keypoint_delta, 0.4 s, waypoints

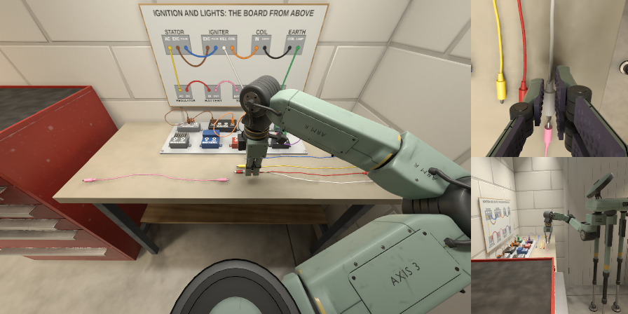R 53 379 350, 0 100 6, 6 6 -100, 10. Base. Head 0 43. Camera 442, 0 68 73, 100 0 0

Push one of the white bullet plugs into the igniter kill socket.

R478458501496490534504496558 B500500500 E501500
